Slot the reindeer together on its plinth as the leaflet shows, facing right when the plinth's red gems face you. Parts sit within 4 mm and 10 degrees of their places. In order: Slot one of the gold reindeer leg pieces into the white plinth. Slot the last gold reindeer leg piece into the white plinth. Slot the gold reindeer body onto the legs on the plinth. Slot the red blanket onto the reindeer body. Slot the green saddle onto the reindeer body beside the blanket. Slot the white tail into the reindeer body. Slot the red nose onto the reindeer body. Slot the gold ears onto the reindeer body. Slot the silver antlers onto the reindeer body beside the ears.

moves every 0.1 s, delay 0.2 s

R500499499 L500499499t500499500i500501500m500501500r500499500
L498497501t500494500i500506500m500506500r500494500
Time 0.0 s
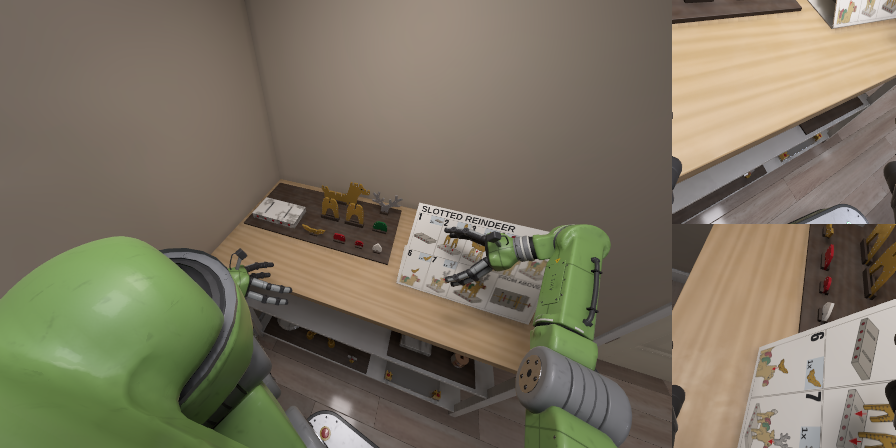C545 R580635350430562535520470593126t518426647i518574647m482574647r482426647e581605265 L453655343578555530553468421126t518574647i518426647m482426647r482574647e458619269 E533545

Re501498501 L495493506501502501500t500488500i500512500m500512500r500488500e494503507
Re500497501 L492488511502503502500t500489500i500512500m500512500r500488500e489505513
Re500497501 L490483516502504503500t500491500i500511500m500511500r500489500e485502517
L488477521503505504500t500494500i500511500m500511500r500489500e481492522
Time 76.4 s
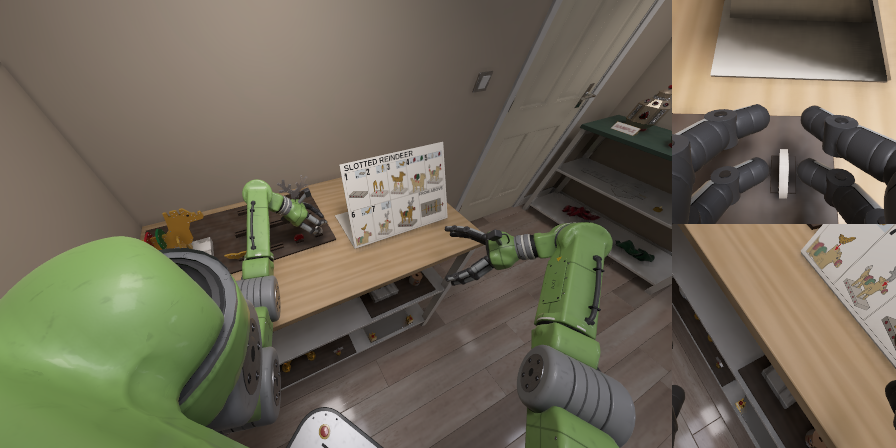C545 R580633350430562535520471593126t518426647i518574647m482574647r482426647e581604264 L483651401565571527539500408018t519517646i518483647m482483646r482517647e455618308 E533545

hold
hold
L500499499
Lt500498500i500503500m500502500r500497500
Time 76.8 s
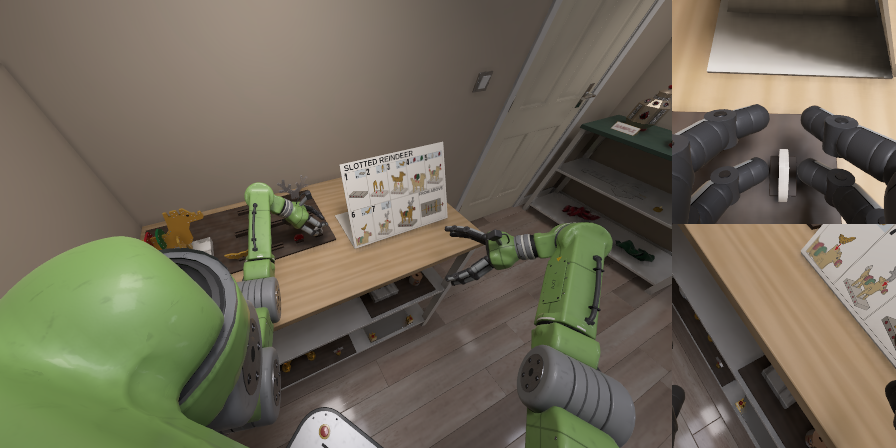C545 R580633350430562535520471593126t518426647i518574647m482574647r482426647e581604264 L484653401565571527539500408018t519517646i518483647m482483646r482517647e455619308 E533545

Lt500495500i500505500m500504500r500495500
Li500505500m500504500r500495500
Lt500495500i500505500m500504500r500495500
Lt500495500i500505500m500504500r500495500
Lt500495500i500505500m500504500r500495500
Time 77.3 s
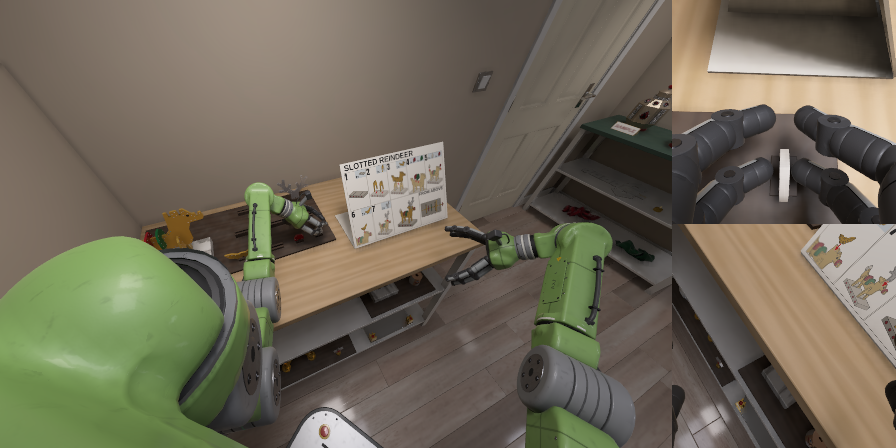C545 R580633350430562535520471593126t518426647i518574647m482574647r482426647e581604264 L483653401565571527539500408009t519513646i518488647m482486646r482512647e455619308 E533545

Lt500495500i500505500m500505500r500495500
Lt500495500i500505500m500502500r500499500
Lt500497498i500505497m500506497r500494497
L500498499t500492495i500513492m500514493r500485492
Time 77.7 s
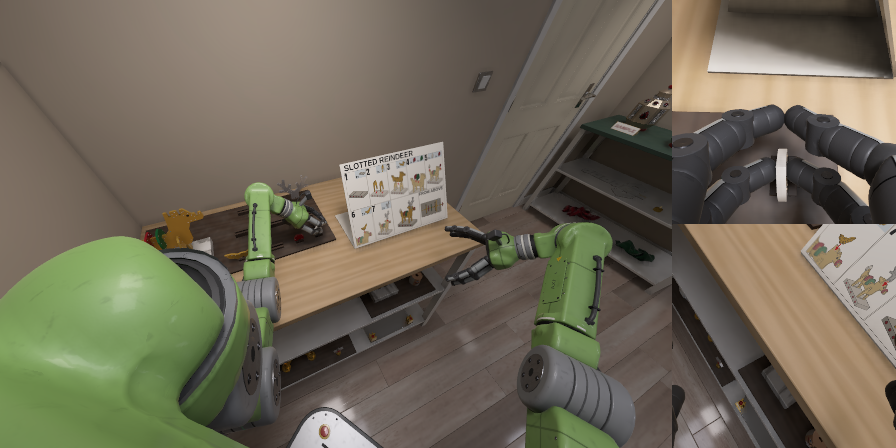C545 R580633350430562535520471593126t518426647i518574647m482574647r482426647e581604264 L483653401565571527539500408000t519507647i518493647m482489647r482509647e455619308 E533545

L500496499t500499498i500505497m500505498r500494497
L500491499i500503499m500504499
L500485498500499500500
L495478496500497500500m500504498
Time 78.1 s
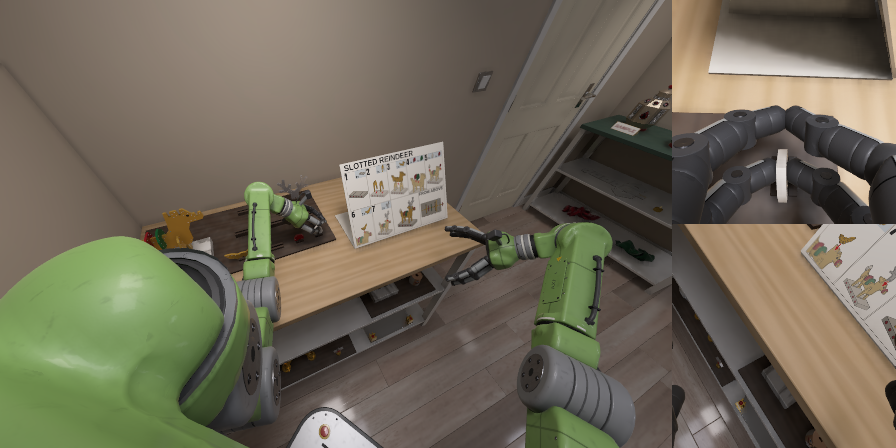C545 R580633350430562535520471593126t518426647i518574647m482574647r482426647e581604264 L483652401565571527539500408000t519507646i518494646m482490646r482508646e455619308 E533545

L489471493500494500500
L479465489500490500500
L471463485500486500500
L464465482500484500500
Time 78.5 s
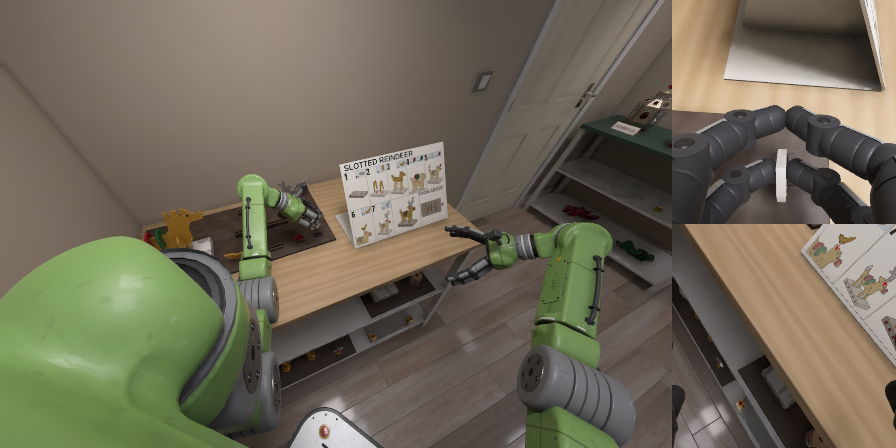C545 R580633350430562535520471593126t518426647i518574647m482574647r482426647e581604264 L480642399563571532545500411000t519507646i518494646m482490646r482508646e454617306 E533545

L460469481500484500500
L458474481500484500500
L456477481500484500500
L455479480500484500500e493498484
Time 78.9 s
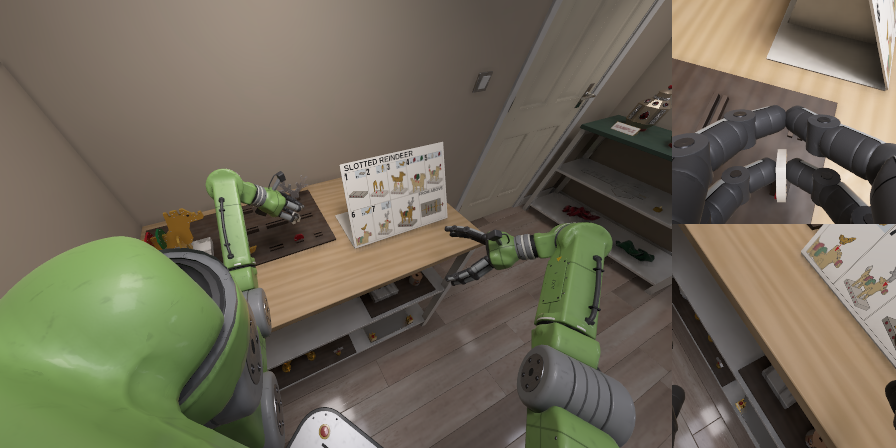C545 R580633350430562535520471593126t518426647i518574647m482574647r482426647e581604265 L464628393554571546565500424000t519507646i518494646m482489646r482508646e452614298 E533545

L454481479500484500500
L454484480499483500500
L453485480499483500500
L452487480500484500500
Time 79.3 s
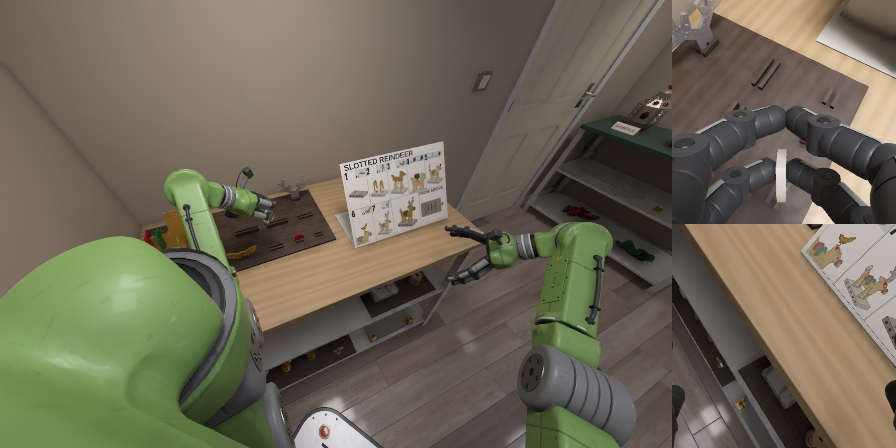C545 R580633350430562535520471593126t518426647i518574647m482574647r482426647e581603265 L444619385541571557581500441000t519507646i518494646m482489646r482508646e449613290 E533545

L452488480500484501500
L452489480500483501500
L452490480500483500500
L451490481500483500500
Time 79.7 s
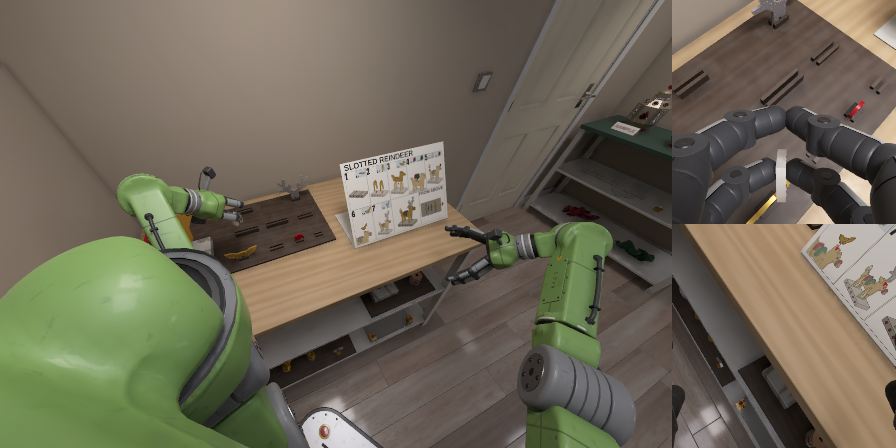C545 R580633350430562535520471593126t518426647i518574647m482574647r482426647e581603265 L423614378526571566593500463000t519507646i518494646m482489646r482508646e447611286 E533545

L452491482500483501500
L451492482500482501500
L451493483500482500500
L451493485500482500500
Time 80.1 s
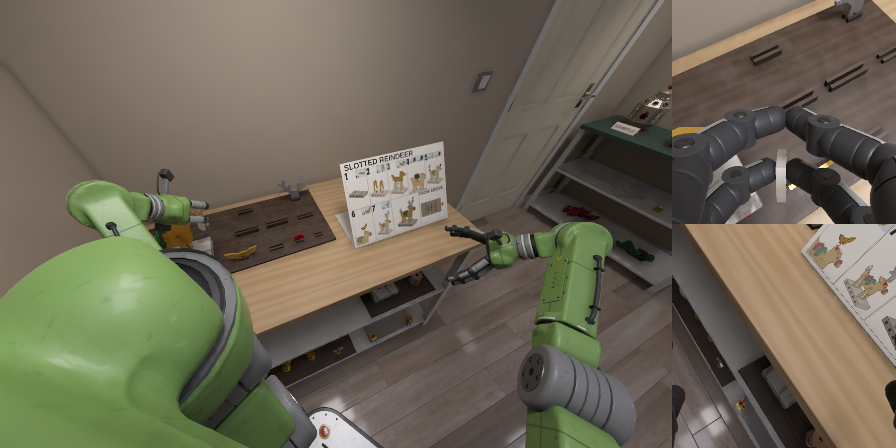C545 R580633350430562535520471593126t518426647i518574647m482574647r482426647e581603265 L401610370509571570599500487000t519507646i518494646m482489646r482508646e443609283 E533545

L450493486500481501500
L450494488500481501500
L450496490500482501500
L449498492500484501500
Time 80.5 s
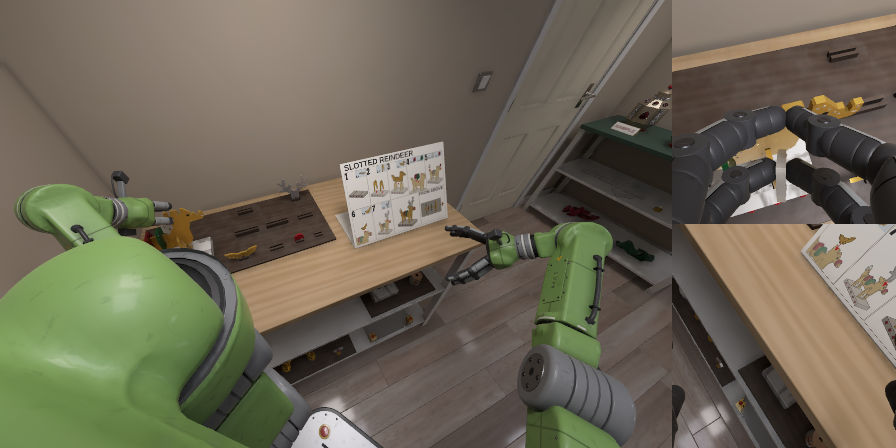C545 R580633350430562535520471593126t518426647i518574647m482574647r482426647e581603265 L379607364490571570599500515000t519507646i518494646m482489646r482508646e437607283 E533545

L449501494500486501500
L455504496500491501500
L462506497500495501500
L473505498500497501500
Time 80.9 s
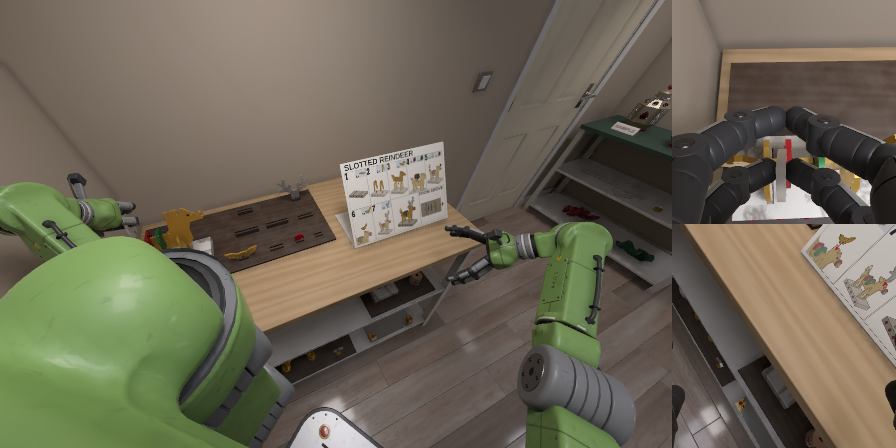C545 R580633350430562535520471593126t518426647i518574647m482574647r482426647e582603265 L357607362475571566594500535000t519507646i518494646m482489646r482508646e429604286 E533545

L484503498
L493502499
hold
hold
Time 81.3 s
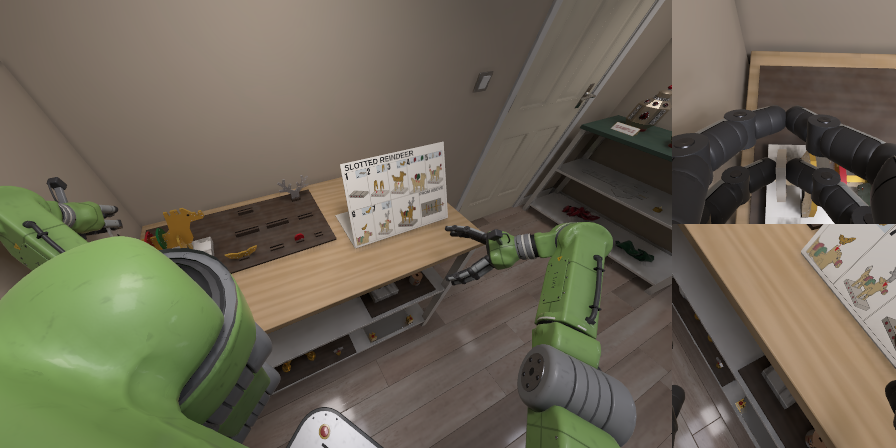C545 R581633350430562535520471593126t518426647i518574647m482574647r482426647e582603265 L346610361473571565592500539000t519507646i518494646m482489646r482508646e422603287 E533545

hold
hold
L501500499
L501502499499500501500
L501504499
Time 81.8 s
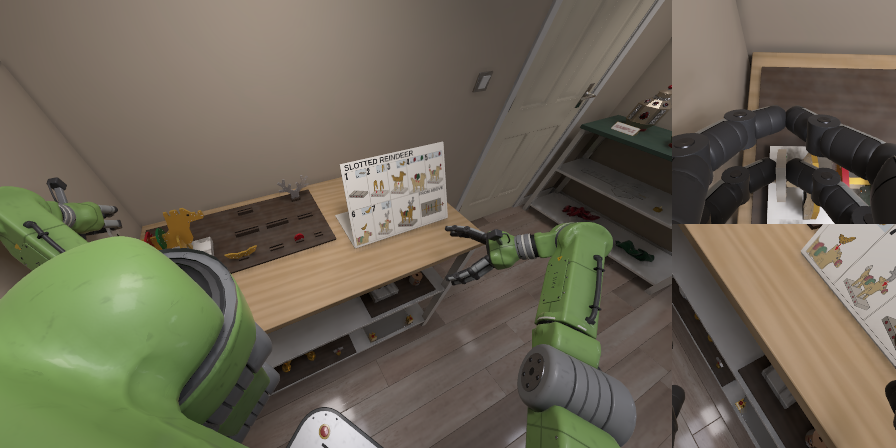C545 R580633350430562535520471593126t518426647i518574647m482574647r482426647e582603265 L346610361473571565592500539000t519507646i518494646m482489646r482508646e422603287 E533545

L501504500499499501500
L501504499
L500505499
L500505498
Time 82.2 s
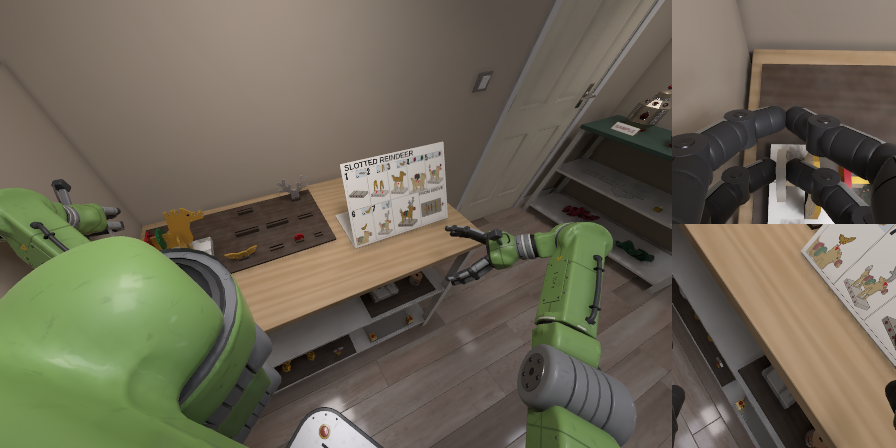C545 R580633350430562535520471593126t518426647i518574647m482574647r482426647e582603265 L346612362471572564592502539000t519507646i518494646m482489646r482508646e423604288 E533545

L500505498
L500504498
L500504498
L501504499
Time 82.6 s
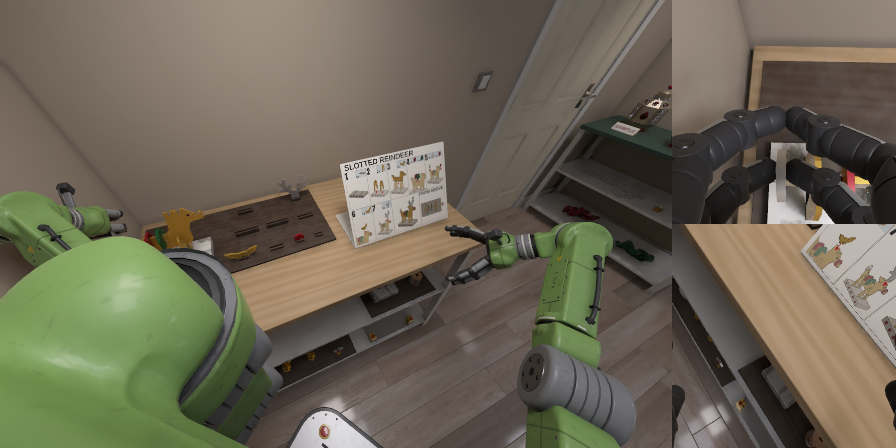C545 R580633350430562535520471593126t518426647i518574647m482574647r482426647e582603265 L346614362471572563592502539000t519507646i518494646m482489646r482508646e423605287 E533545

L501505499
L500505499
L500505498
L500504498
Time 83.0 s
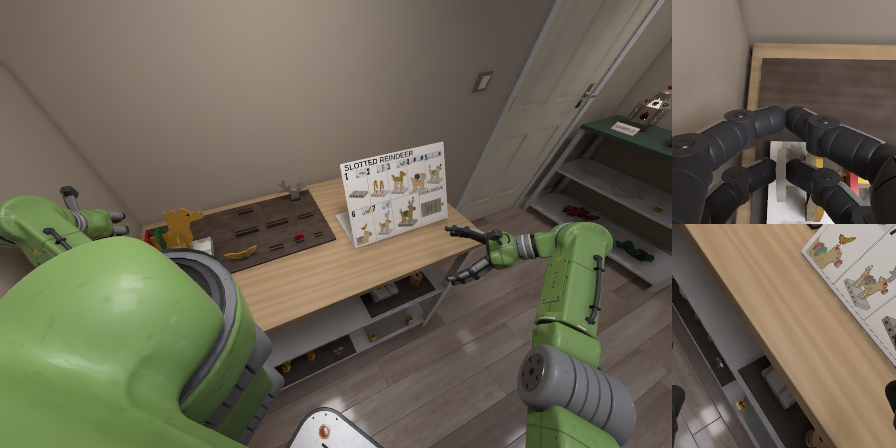C545 R580633350430562535520471593126t518426647i518574647m482574647r482426647e582603265 L346616362471572563592502539000t519507646i518494646m482489646r482508646e424606287 E533545

L501504498
L501503499
hold
hold
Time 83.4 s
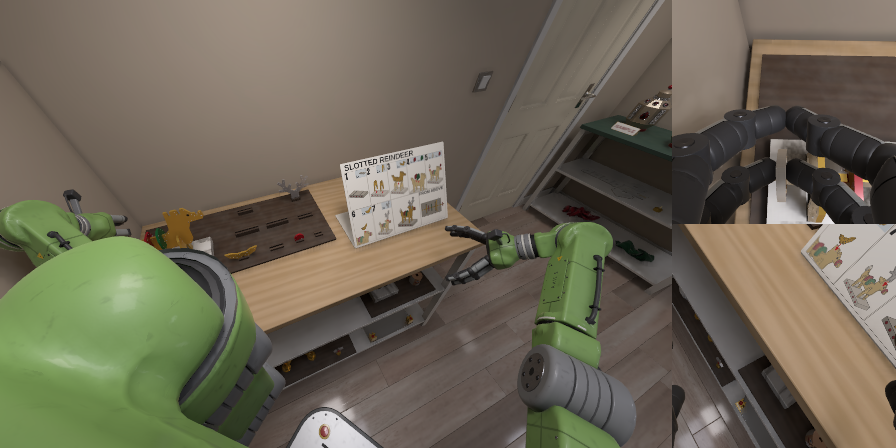C545 R580633350430562535520471593126t518426647i518574647m482574647r482426647e582603265 L346619362471572563592502539000t519507646i518494646m482490646r482508646e424607287 E533545

hold
hold
L500500498t500501500i500499499m500502499r500499499
L500499498t500507501i500493500m500497500r500505500
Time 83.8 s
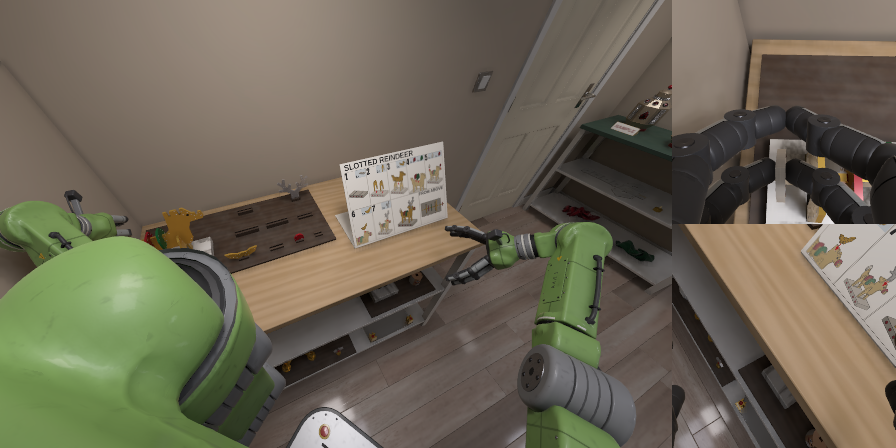C545 R580633350430562535520471593126t518426647i518574647m482574647r482426647e581603265 L346619362471571564592502539000t519507646i518494646m482489646r482508646e424608287 E533545

L500497499t500509501i500490501m500494501r500509501
L500492499t500508501i500491501m500494501r500509501
L501485499t500504500
L501477498m500498500
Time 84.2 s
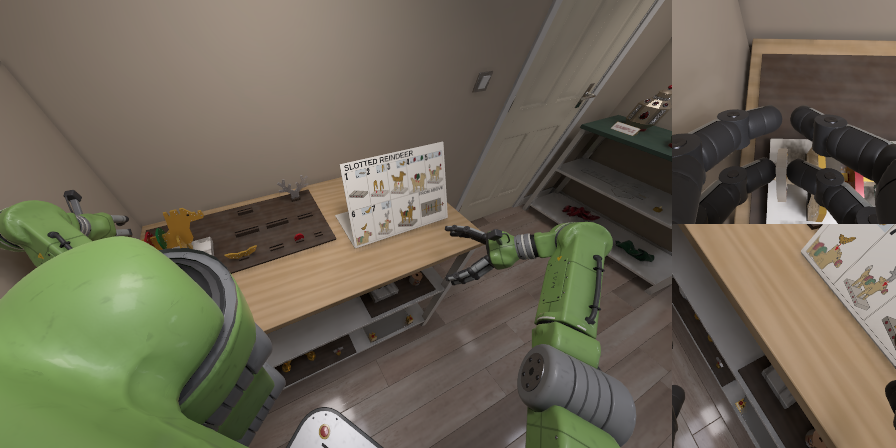C545 R580633350430562535520471593126t518426647i518574647m482574647r482426647e582603265 L346619362471572563592502539008t519513647i518489646m482487646r482511646e424607287 E533545

L504471499500501500500
L512467501501505500500r500499500
L523468503501509500500r500499500
L534473505501514499500e503492502
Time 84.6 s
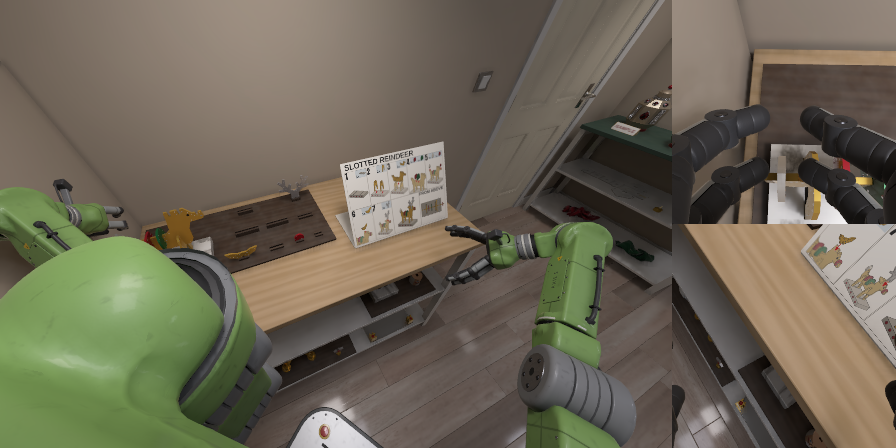C545 R580633350430562535520471593126t518426647i518574647m482574647r482426647e582603265 L347610362471572564592502539017t519517647i518484647m482483647r482518647e423603288 E533545

Re500500501 L543480507502517499500e503500502
L547489508502519498500
L549497509502520498500
L549505509502520498500
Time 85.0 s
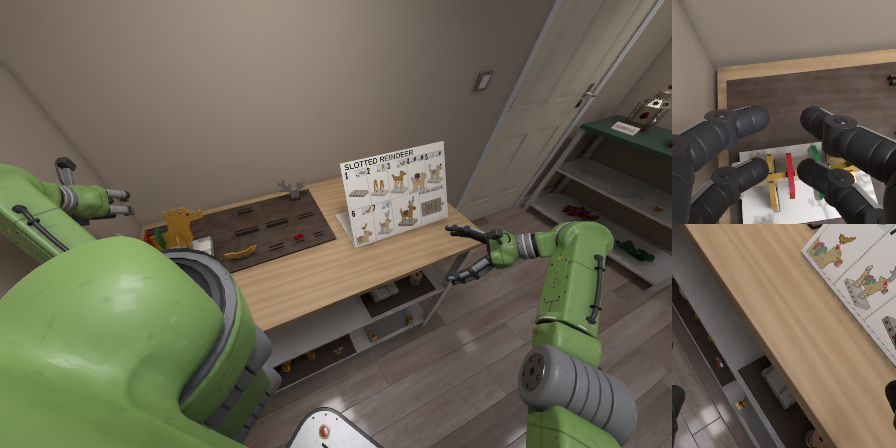C545 R580632350430562535520470593126t518426647i518574647m482574647r482426647e582603265 L361598365484570569598501521017t519517647i518483647m482483647r482517647e424599288 E533545

L549510509502520498500
L548515509502520498500
L548519509502520499500
L547522509502520499500
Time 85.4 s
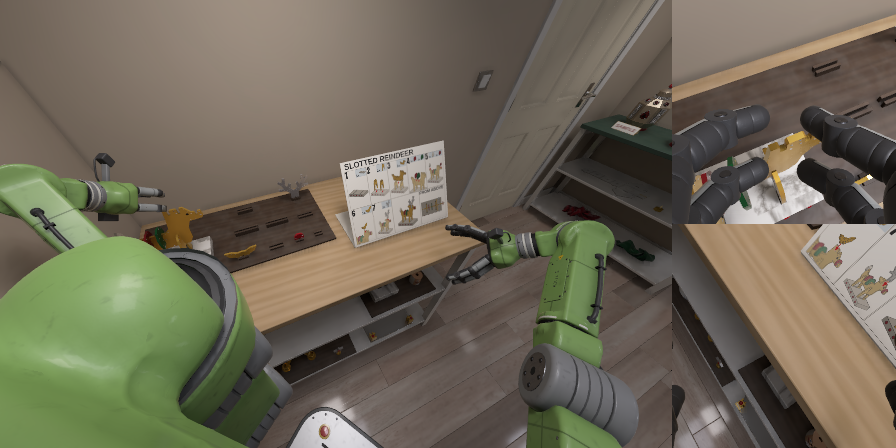C545 R580632350430562535520471593126t518426647i518574647m482574647r482426647e582602265 L382599369505569573600499493017t519517647i518483647m482483647r482517647e430601287 E533545

L547525510502520498500
L547527510502519498500
L546528510501519498500
L544529511501519498500
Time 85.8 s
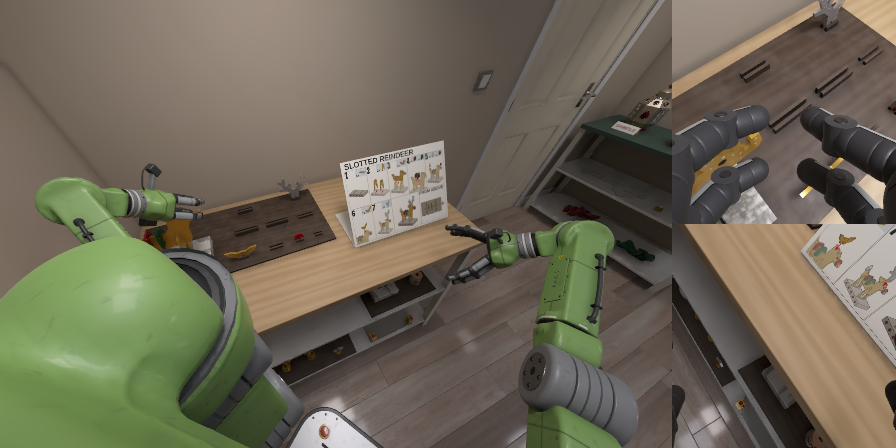C545 R580632350430562535520471593126t518426647i518574647m482574647r482426647e581602265 L403608373526566570594499465017t519517647i518483647m482483647r482517647e437606286 E533545

L543530511502519499500
L542531511502518499500
L541531511502518498500
L541531512502518498500
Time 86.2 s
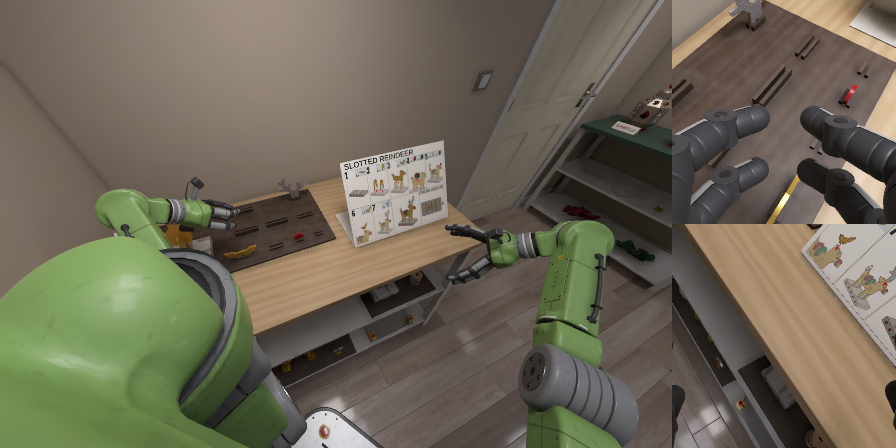C545 R580632350430562535520471593126t518426647i518574647m482574647r482426647e581602265 L422621378546565561581498441017t519517647i518483647m482483647r482517647e441611287 E533545

L541531513502518499500
L541530514502518499500
L540529515502518499500
L536525514502515499500
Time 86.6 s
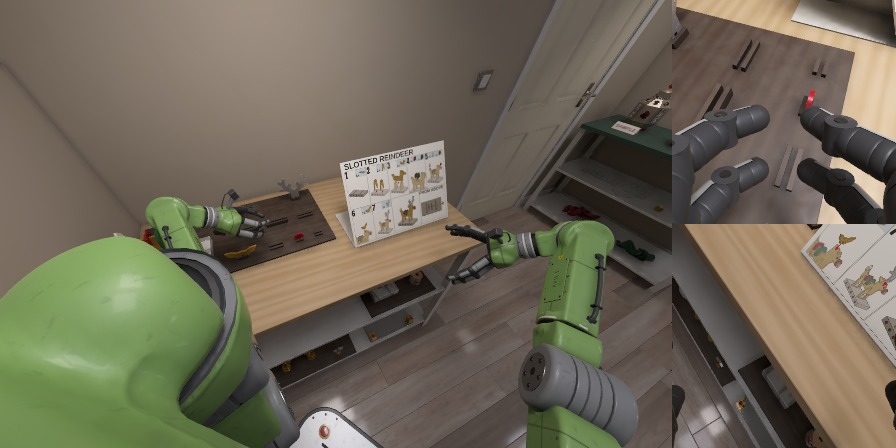C545 R580632350430562535520471593126t518426647i518574647m482574647r482426647e581602265 L441635383562562548562499421017t519517647i518483647m482483647r482517647e444615292 E533545

L531520512501512500500
L523514508501508500500
L514508505501504500500
L506503501
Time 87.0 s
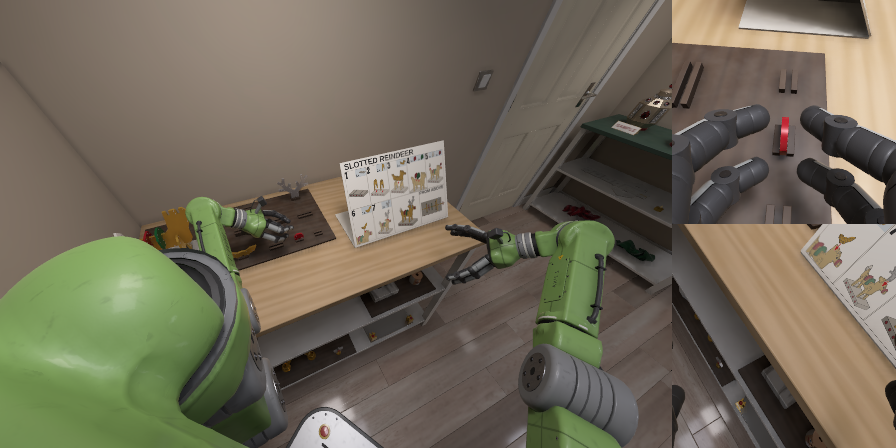C545 R580632350430562535520471593126t518426647i518574647m482574647r482426647e581602264 L457646389572561533542500409017t519517647i518483647m482483647r482517647e445617299 E533545

hold
hold
L500499499
hold
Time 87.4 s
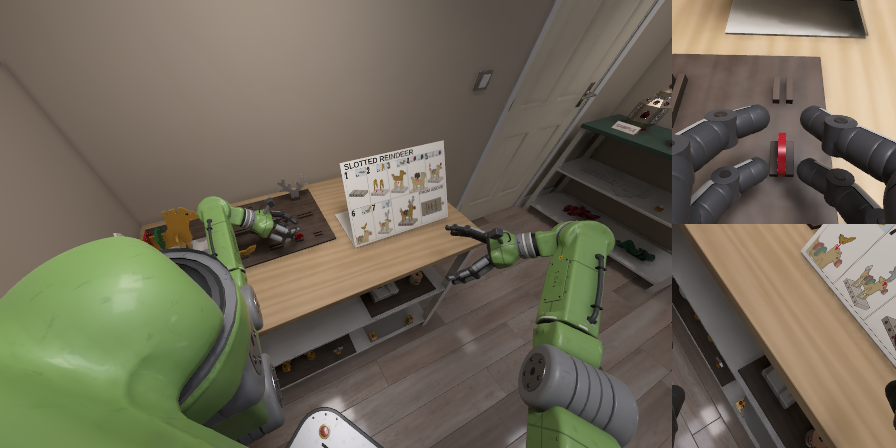C545 R580632350430562535520470593126t518426647i518574647m482574647r482426647e581602264 L461649391574560531538500408017t519517647i518483647m482483647r482517647e446618301 E533545

L502503500
L503507501
L503510501
L503510501
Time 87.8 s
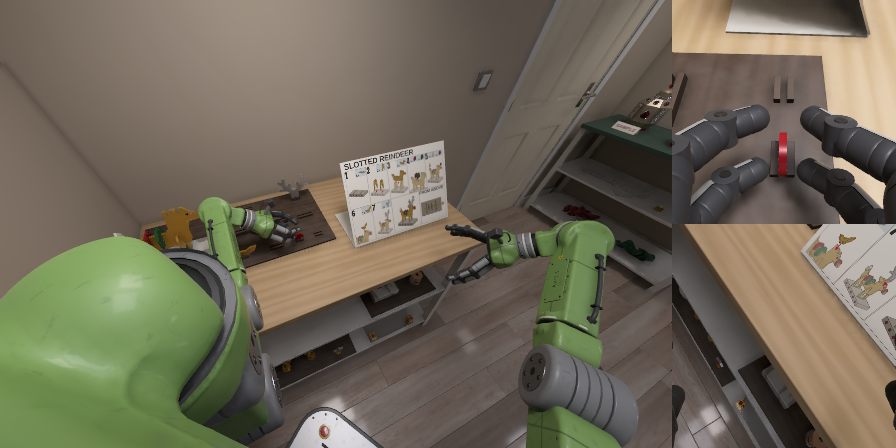C545 R580632350430562535520471593126t518426647i518574647m482574647r482426647e581602265 L461650391574560531539500408017t519517647i518483647m482483647r482517647e446618301 E533545

L503510500
L503507500
hold
L501500499
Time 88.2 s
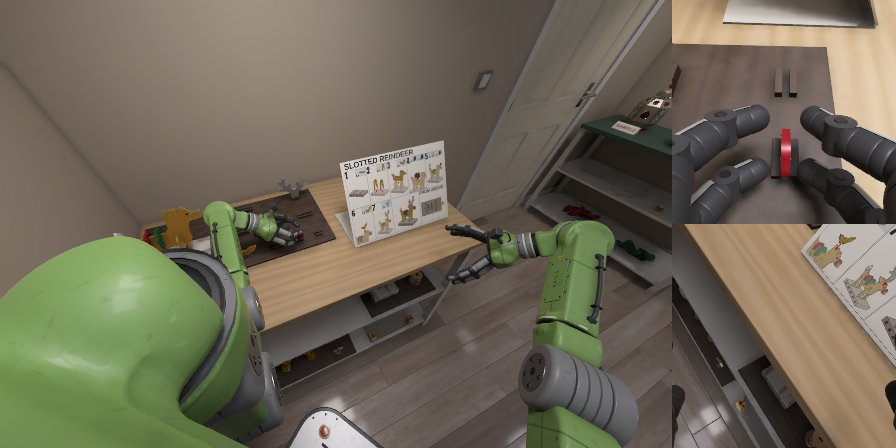C545 R580632350430562535520471593126t518426647i518574647m482574647r482426647e581602265 L462655392574560531539500408017t519517647i518483647m482483647r482517647e446620302 E533545

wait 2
Lt500497500i500503500m500503500r500497500
Lt500495500i500505500m500505500r500495500
Li500505500m500505500r500494500
Lt500495500i500505500m500505500r500494500
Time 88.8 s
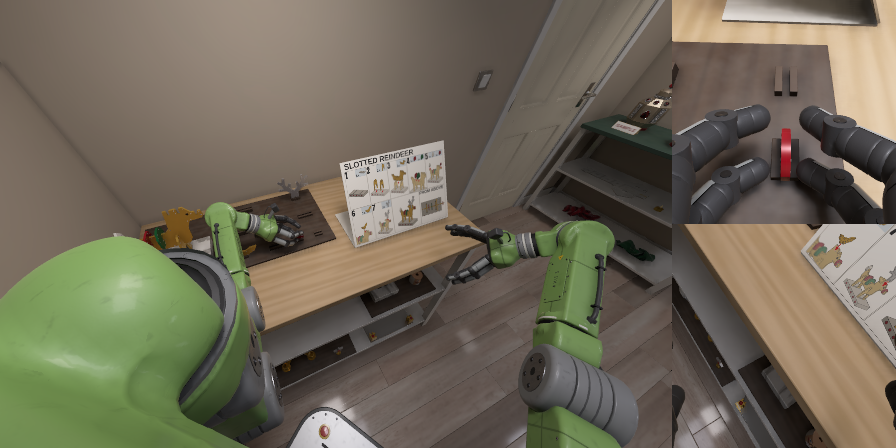C545 R580632350430562535520471593126t518426647i518574647m482574647r482426647e581602265 L463655392574560531539500408015t519515647i518485647m482484647r482515647e446620302 E533545

Lt500495500i500505500m500505500r500494500
Lt500495500i500505500m500505500r500494500
Lt500495500i500505500m500506500r500499499
Lt500499499i500502499m500503498r500496498
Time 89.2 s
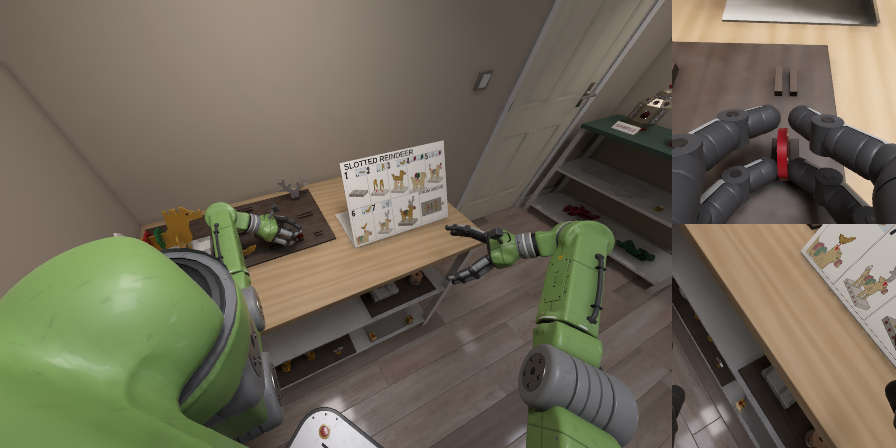C545 R580632350430562535520471593126t518426647i518574647m482574647r482426647e581602265 L463655392574560531539500408002t519509647i518491647m482490647r482510647e446620302 E533545

Lt500495497i500509495m500511494r500488494
L500498498t500489494i500517491m500518490r500479490
L500496498t500489494i500517491m500519490r500479489
L500491499t500496498i500506497m500509496r500489495
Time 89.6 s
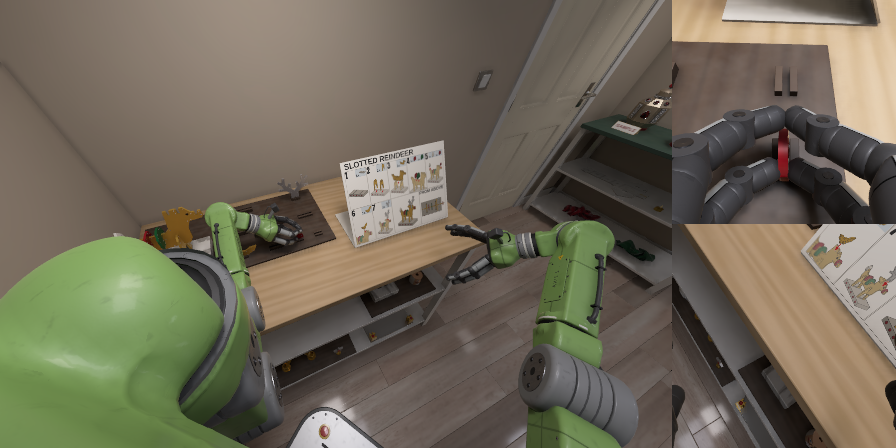C545 R580632350430562535520471593126t518426647i518574647m482574647r482426647e581602265 L463655392574560531539500408000t519506646i518494646m482491646r482509647e446620302 E533545

L500485499500499500500t500501500i500501500m500504499r500494498
L498477498500495500500
L495470497500491500500i500501499m500505498
L491466496500487500500
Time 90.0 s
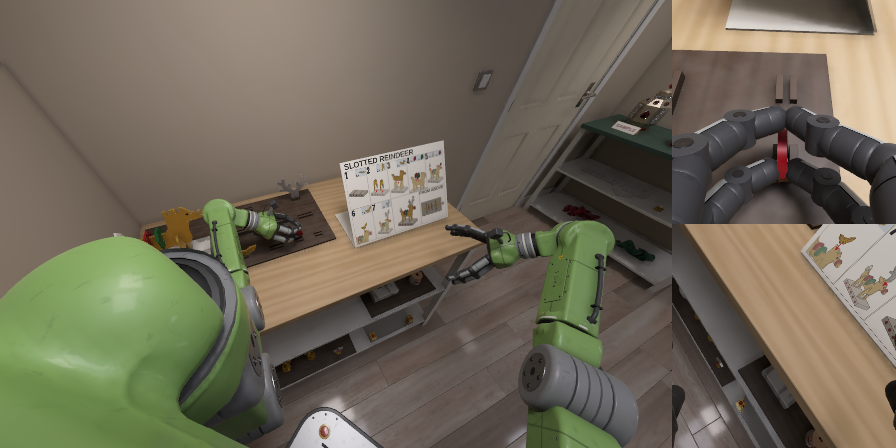C545 R580632350430562535520471593126t518426647i518574647m482574647r482426647e581602264 L462651392573560532540500408000t519507646i518494646m482490647r482509647e447619301 E533545

L487465496500483500500t500496498i500505497m500510496r500490496
L484467496500481499500
L483470496500481499500t500495498i500507497m500511495r500489495
L482472495500482500500t500499500i500502500m500505498r500494498
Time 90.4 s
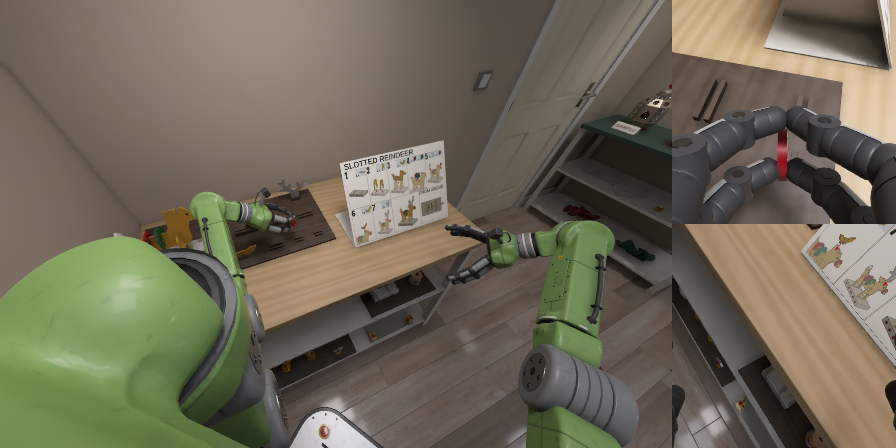C545 R580632350430562535520471593126t518426647i518574647m482574647r482426647e581602265 L457637392564561547559500419000t519507645i518494645m482491647r482508647e448617295 E533545

L480474495500482500500i500501500
L479476495500481500500
Re501499501 L479477494500481500500i500502499e504504490
L478479494501481500500
